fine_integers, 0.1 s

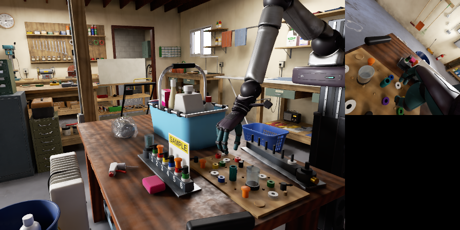R 611 20 114, 0 0 -100, 100 6 0, 38, tips 15 21 124, 24 73 126, 7 73 125, -10 40 66, -21 39 59. Base. Camera 1165 652 435, -44 -87 -22, -89 45 -3
61130,2033,11375,-21493,-22865,46,3752,1529,2064,12429,2403,7321,12562,664,7309,12523,-972,4001,6582,-2105,3920,5950,0,0,0

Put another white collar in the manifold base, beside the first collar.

65114,171,10794,-22080,-22291,61,3775,1509,1987,12404,2408,7369,12562,661,7315,12519,-985,4010,6504,-2167,3922,5954,-7,-1,0
